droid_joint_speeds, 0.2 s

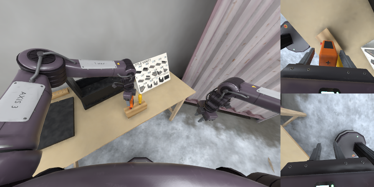R joints 102 76 -119 109 -72 -3 27, 403 -381 936, 0 0 -100, -100 -8 0, 36. L joints 100 14 -118 78 -67 15 55, 533 72 949, -2 1 -100, 98 -18 -2, 75. Torso joints 798. Base. Head 0 50. Camera 133 -2 1504, 64 0 -77, 0 -100 0

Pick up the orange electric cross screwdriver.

[0.00, 0.00, 0.00, 0.00, 0.00, 0.00, 0.00, 0.67, -0.19, -0.05, -0.06, -0.13, 0.12, -0.10, -0.04, 0.32, 0.000, 0.000, 0.000, 0.00, 0.00, 0.00]
